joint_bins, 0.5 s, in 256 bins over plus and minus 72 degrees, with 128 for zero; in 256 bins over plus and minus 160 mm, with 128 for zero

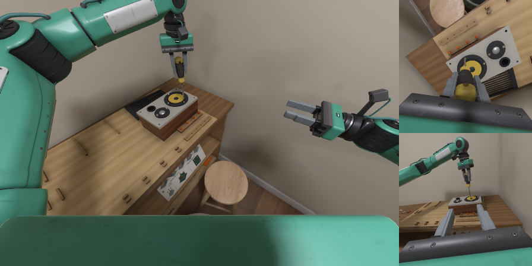R joints 111 101 -117 133 -3 27 86, 448 -283 268, 50 87 0, 87 -50 0, 48. L joints 107 19 -90 71 104 -100 -115, 675 77 282, 0 -1 -100, -20 98 0, 33. Torso joints 553. Base. Head 0 50. Camera 131 -2 539, 63 0 -77, 0 -100 0

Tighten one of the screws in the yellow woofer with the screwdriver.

128 128 128 128 128 128 128 112 132 128 122 129 133 132 231 0 128 128 128 128 128 128
